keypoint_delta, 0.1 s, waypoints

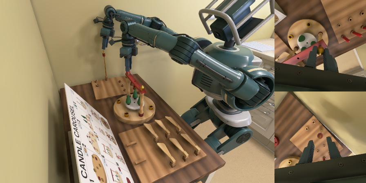R -203 323 1004, -24 97 4, 16 0 99, 34. L -39 361 768, -1 100 -1, 34 1 94, 17. Base. Camera 1388, 1 55 83, 100 -2 0

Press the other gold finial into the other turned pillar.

R501500500500500499499500500 L501503500496500484508500517 B500500500
